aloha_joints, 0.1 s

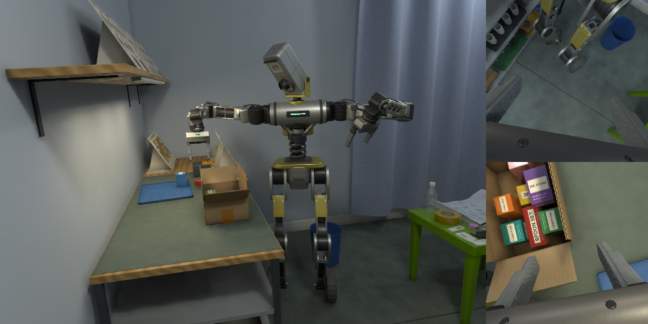R joints 72 108 -71 114 99 -67 -10, 346 -474 230, 37 10 -92, 28 -96 0, 74. L joints 84 67 -71 109 123 -107 -92, 323 254 275, -40 -31 -87, -61 79 0, 110. Torso joints 441. Base. Camera 1805 -36 556, -96 -15 -23, -14 99 -6
[1.469, 1.168, -1.234, 1.896, 2.154, -1.875, -1.604, 1.00, 1.261, 1.887, -1.236, 1.995, 1.736, -1.177, -0.175, 0.67, 0.441, 0.000, 0.000, 0.000]

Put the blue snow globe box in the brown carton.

[1.470, 1.168, -1.234, 1.896, 2.154, -1.875, -1.603, 1.00, 1.249, 2.019, -1.288, 1.975, 1.802, -1.182, -0.334, 0.67, 0.441, 0.000, 0.000, 0.000]
